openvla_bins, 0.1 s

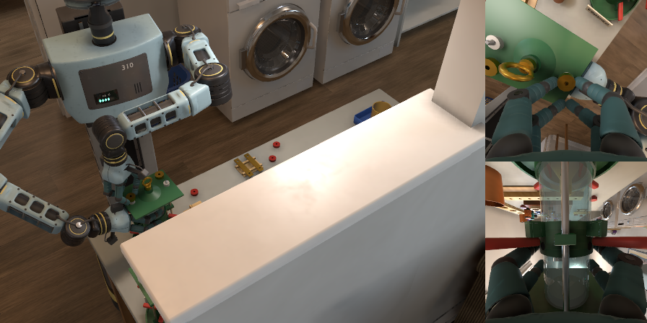R -259 133 1544, 79 -21 57, -57 -58 58, 70, tips 19 -42 131, 19 44 131, -19 39 131, -19 -39 131. L -317 87 1469, 1 70 71, -45 64 -62, 21, tips 19 19 131, 19 -19 131, -19 -8 128, -19 7 128. Base. Camera 1343, -2 -70 -71

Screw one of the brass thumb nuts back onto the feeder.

128 128 128 128 128 128 125 128 128 128 128 128 128 128 128 128 128 128 127 127 130 126 127 99 99 64 128 130 128 128 126 128 128 125 128 128 131 128 128 128 128
